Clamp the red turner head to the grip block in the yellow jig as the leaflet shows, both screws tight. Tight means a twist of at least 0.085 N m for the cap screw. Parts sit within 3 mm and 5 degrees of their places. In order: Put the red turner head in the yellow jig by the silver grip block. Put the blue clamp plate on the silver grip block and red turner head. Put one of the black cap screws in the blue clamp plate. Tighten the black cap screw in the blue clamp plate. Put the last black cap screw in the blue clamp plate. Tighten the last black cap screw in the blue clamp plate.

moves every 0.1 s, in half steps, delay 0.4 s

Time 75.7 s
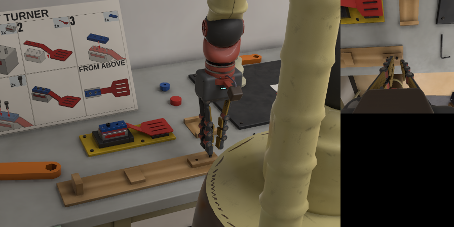C530 R530678522500600500592500539020e539511483

R499518497
R499516496
R501508498
hold
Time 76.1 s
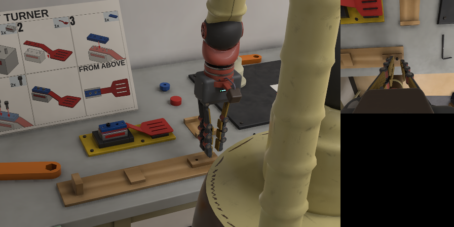C530 R530680522500600500592500539020e539512484

hold
hold
R499498497500500500480
hold
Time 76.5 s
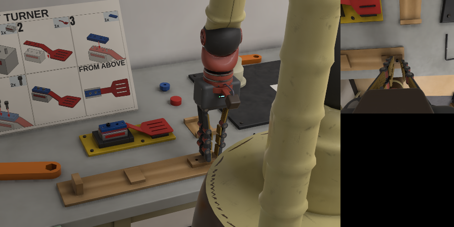C530 R530683522500600499593500538020e538515486

hold
hold
hold
hold
hold
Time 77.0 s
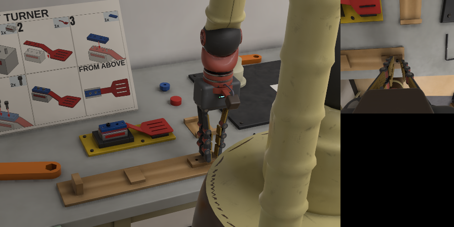C530 R530683522500600499593501538019e538516486

hold
hold
hold
R501486498
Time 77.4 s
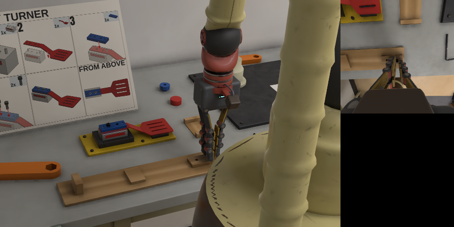C530 R530683522500600499593501538008e538516486

R501472498
R501452498
R499440497500498500500
R494440500500490500500
R486452504500482500500
R477472505498472499500
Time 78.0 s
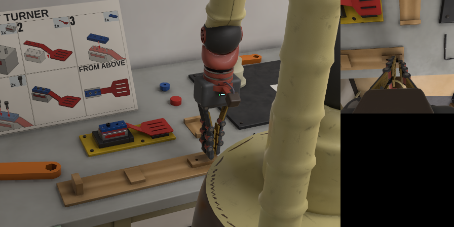C530 R530680522500600500593500538008e539512483

R468486512500460500500
R458494517500446500500
R451496519500434500500
R442498520499424502500
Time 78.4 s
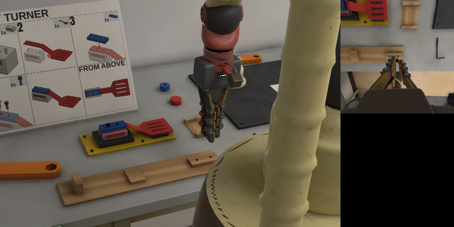C530 R528669523500600500589500546008e538505479

R436498524501414503500
R429496528501404503500
R424496530501398503500
R422496529499396502500
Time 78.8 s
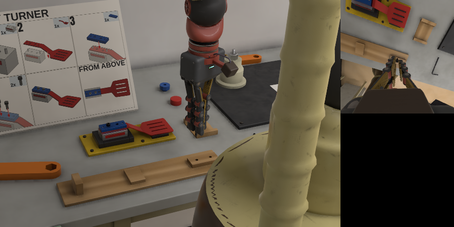C530 R520668527500600499567500574008e534506480

R421496531501396503500
R424496530501398503500
R426496529501402503500
R433496527501408503500
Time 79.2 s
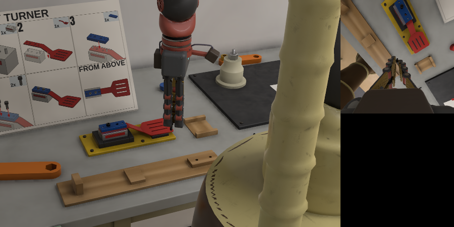C530 R505668533500600499505501600008e526510481

R439496523501416503500
R446496519501428503500
R456496516500440500500
R466496513500452500500
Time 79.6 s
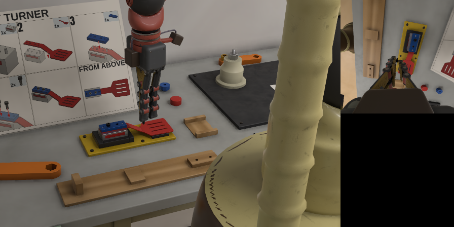C530 R489668540501600499436501576008e517515483

R476498508501464503500
R485502505501478503500
R493504502502488501500
R497510501
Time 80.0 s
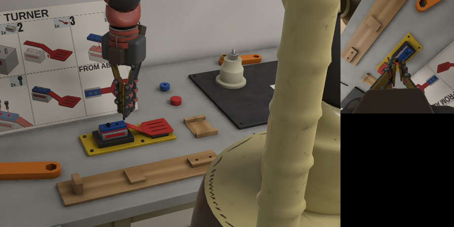C530 R477668545501600500405501532008e511519484

R500514500500498500500
R501510498
R501502498
hold
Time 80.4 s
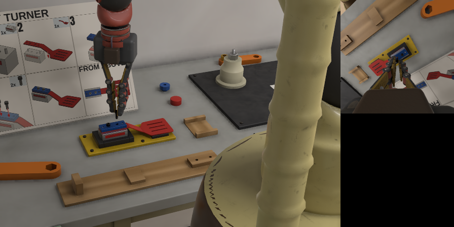C530 R473670546500600500401500513008e509522485

hold
R503498497
R504500495
R503502497
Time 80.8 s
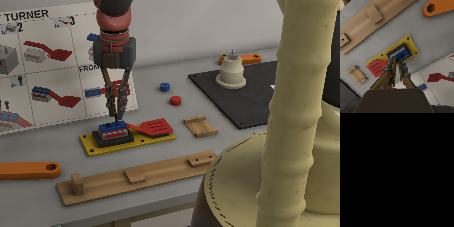C530 R473672547500600500401501512008e509524486

R501502498
R501506498
R501508496
R501508496
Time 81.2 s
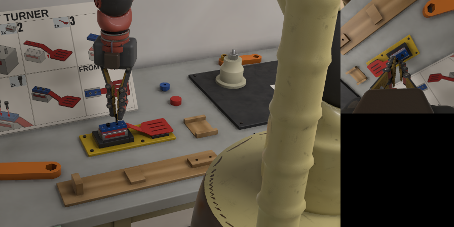C530 R473672546500600500401500513008e509524486

R501506498
R501504498
R501502498
R501500498
